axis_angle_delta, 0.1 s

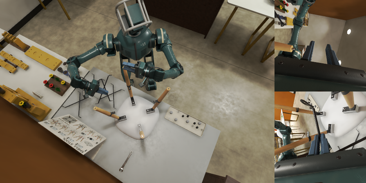R 486 -235 1050, 16 77 -62, 40 -62 -67, 6. L 415 -70 1252, -40 -92 4, -4 6 100, 33. Base. Camera 922 10 2003, -40 -2 -91, 7 100 -6

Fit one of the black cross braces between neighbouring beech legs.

right position: -0.9 2.9 5.5; rotation: 0.93 -0.22 0.30 10.1; gripper: 0.0
left position: -0.8 -1.6 0.2; rotation: -0.81 0.08 -0.58 0.2
base: 0.0 0.0 0.0
